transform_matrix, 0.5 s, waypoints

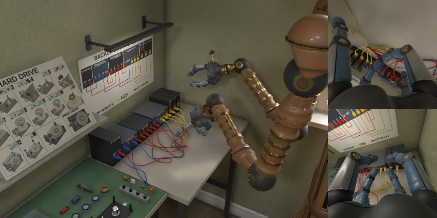R 712 -275 288, 91 19 -38, -26 -45 -85, 43, tips 0 -31 179, 31 0 179, 0 32 179, -31 0 179. L 600 -120 84, 47 -33 -82, -75 34 -57, 3, tips 0 11 161, 126 0 173, 1 -11 161, -115 0 177. Base. Camera -12 1209 1011, 45 -74 -49, -85 -52 0
right matrix: 0.333 -0.262 0.906 0.712 -0.872 -0.451 0.190 -0.275 0.359 -0.853 -0.378 0.288; gripper: 0.043; thumb: 0.000 -0.031 0.179; index: 0.031 0.000 0.179; middle: 0.000 0.032 0.179; ring: -0.031 0.000 0.179
left matrix: -0.463 -0.750 0.471 0.600 -0.882 0.341 -0.325 -0.120 0.084 -0.567 -0.820 0.084; gripper: 0.003; thumb: 0.000 0.011 0.161; index: 0.126 0.000 0.173; middle: 0.001 -0.011 0.161; ring: -0.115 0.000 0.177
base: 0.000 0.000 0.000

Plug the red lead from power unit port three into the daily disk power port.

right matrix: 0.427 -0.325 0.844 0.681 -0.899 -0.052 0.435 -0.199 -0.098 -0.944 -0.314 0.228; gripper: 0.044; middle: 0.000 0.032 0.178; ring: -0.032 0.000 0.179
left matrix: -0.828 -0.373 0.419 0.620 -0.557 0.463 -0.690 -0.091 0.064 -0.804 -0.591 0.099; gripper: 0.000; thumb: 0.000 -0.001 0.151; index: 0.129 0.000 0.171; middle: 0.000 0.009 0.144
